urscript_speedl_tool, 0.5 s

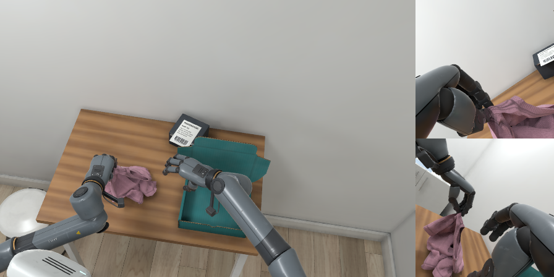R -10 1109 648, -41 87 27, -74 -49 47, 62, tips 17 7 123, 27 86 125, 6 87 125, -16 86 121. L -224 1154 700, 4 89 46, -5 46 -88, 0, tips 16 -47 120, 24 -58 125, 6 -51 123, -13 -49 121. Base. Camera 1323, 6 81 59, 100 -8 0

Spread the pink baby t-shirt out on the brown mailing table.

speedl(in_tool([0.005, -0.004, -0.011, -0.17, 0.03, -0.07]), a=5) # right
rq_move(89) # right
set_thumb([0.000, 0.000, 0.000]) # right
set_index([0.000, 0.000, 0.000]) # right
set_middle([0.000, 0.000, 0.000]) # right
set_ring([0.000, 0.000, 0.000]) # right
speedl(in_tool([-0.022, -0.070, -0.134, 0.10, 0.06, 0.13]), a=5) # left
rq_move(255) # left
set_thumb([0.000, 0.000, 0.000]) # left
set_index([0.000, 0.000, 0.000]) # left
set_middle([0.000, 0.000, 0.000]) # left
set_ring([0.000, 0.000, 0.000]) # left
set_base([0.000, 0.000, 0.000])
